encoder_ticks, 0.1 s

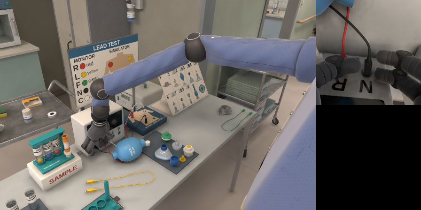R joints 84 3 -110 67 -62 -10 59, 908 127 54, 24 2 -97, -11 99 -1, 20, tips 0 -22 158, 15 20 160, -15 20 160. Torso joints 807. Base. Camera 31 584 862, 61 -61 -50, -69 -72 2
3003,2081,793,2812,1343,1931,2716,20,0,-22,158,15,20,160,-15,20,160,807,0,0,2048

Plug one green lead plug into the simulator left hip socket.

3018,2094,802,2849,1329,1925,2725,21,0,-24,159,15,22,160,-15,22,160,807,0,0,2048
